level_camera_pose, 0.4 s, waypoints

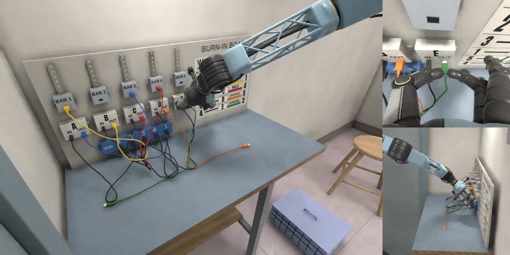R -14 344 759, -29 67 68, 90 -6 44, 7, tips 0 -18 159, 30 94 177, 0 12 161, -30 94 177. Camera 505, -2 51 86, 100 3 0
R497586440471567568590494544007t500500500i500500500m500500500r500500500

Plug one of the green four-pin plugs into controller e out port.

R496586441471567568589494544000t500515491i500499500m500478486
